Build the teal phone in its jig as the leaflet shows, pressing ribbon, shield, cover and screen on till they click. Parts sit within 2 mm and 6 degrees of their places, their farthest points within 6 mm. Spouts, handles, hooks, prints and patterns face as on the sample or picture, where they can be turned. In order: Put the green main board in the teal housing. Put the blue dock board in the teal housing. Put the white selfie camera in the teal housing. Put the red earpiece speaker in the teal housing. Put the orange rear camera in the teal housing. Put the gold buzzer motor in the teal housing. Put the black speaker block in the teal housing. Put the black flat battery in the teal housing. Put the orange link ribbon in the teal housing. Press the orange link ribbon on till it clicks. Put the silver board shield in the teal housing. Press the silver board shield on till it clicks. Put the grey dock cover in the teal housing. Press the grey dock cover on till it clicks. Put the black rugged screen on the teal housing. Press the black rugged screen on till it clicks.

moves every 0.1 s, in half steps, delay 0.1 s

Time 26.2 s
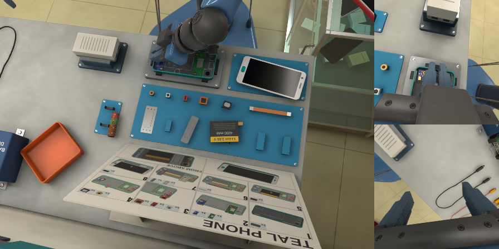C574 R373650354501600490437493422094e414617423 L459692349435575513519500598008e532622408

hold
L500500500
hold
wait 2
L500490500
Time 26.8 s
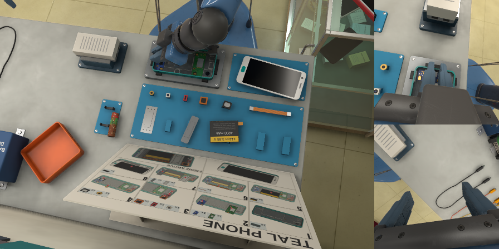C574 R373650354501600490437493422094e414617423 L459692349435575513519500598011e532622408

L500482500498500499507
L502482494500492500500
L504488489499480502500
L504490476499464504500
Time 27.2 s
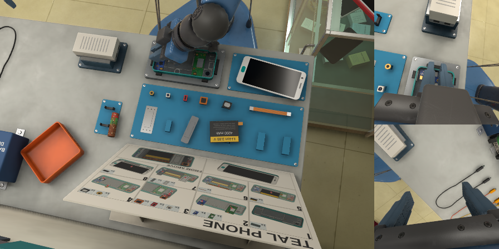C574 R373650354501600490437493422094e414617423 L459689348435575510515500599018e532622410

L507490469499450504500
L509492463497446503500
L509494463497446503500
L510496461497444503500
